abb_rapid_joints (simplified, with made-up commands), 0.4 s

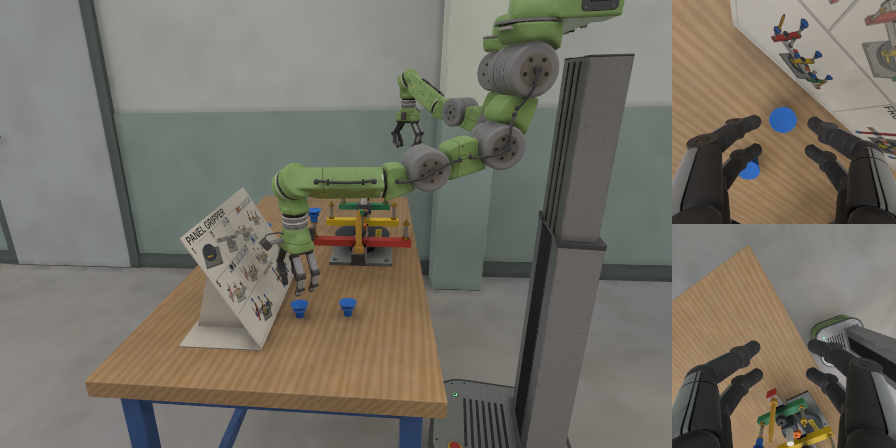R joints 46 -1 92 25 111 158 -95, 397 -526 296, 0 0 -100, -94 34 0, 52, tips 18 -34 147, 18 34 147, -18 34 146, -18 -34 147. L joints 21 16 47 30 143 113 -100, 565 387 93, 0 0 -100, 74 -67 0, 51, tips 18 34 147, 18 -34 147, -18 -34 146, -18 34 147. Torso joints 839. Base. Camera 228 1260 572, 25 -91 -33, -97 -25 -2
T_ROB_R: MoveAbsJ [46.2,-0.5,91.5,25.4,111.3,157.9,-95.0], v10, fine, tool0;
T_ROB_R: g_MoveTo 52.1;
T_ROB_R: Set_thumb [18.1,-33.7,147.0];
T_ROB_R: Set_index [18.4,34.4,146.7];
T_ROB_R: Set_middle [-18.4,34.0,146.3];
T_ROB_R: Set_ring [-18.4,-33.7,146.7];
T_ROB_L: MoveAbsJ [21.4,15.6,47.0,29.9,143.1,112.8,-100.4], v10, fine, tool0;
T_ROB_L: g_MoveTo 51.1;
T_ROB_L: Set_thumb [18.2,33.5,146.8];
T_ROB_L: Set_index [18.4,-33.5,146.7];
T_ROB_L: Set_middle [-18.4,-34.0,146.3];
T_ROB_L: Set_ring [-18.4,33.6,146.8];
Set_torso [838.8];
Set_base [0.0,0.0,0.0];

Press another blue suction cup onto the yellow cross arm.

T_ROB_R: MoveAbsJ [46.2,-0.5,91.4,25.4,111.3,157.9,-94.9], v10, fine, tool0;
T_ROB_R: g_MoveTo 52.2;
T_ROB_R: Set_thumb [18.1,-34.0,147.0];
T_ROB_R: Set_index [18.4,34.7,146.7];
T_ROB_R: Set_middle [-18.4,34.3,146.3];
T_ROB_R: Set_ring [-18.4,-33.6,146.5];
T_ROB_L: MoveAbsJ [21.8,19.9,36.8,28.7,148.4,102.8,-96.2], v150, fine, tool0;
T_ROB_L: g_MoveTo 51.4;
T_ROB_L: Set_thumb [18.2,33.7,146.8];
T_ROB_L: Set_index [18.4,-33.8,146.8];
T_ROB_L: Set_middle [-18.4,-33.8,147.0];
T_ROB_L: Set_ring [-18.4,33.3,146.9];
Set_base [-0.1,0.0,0.0];
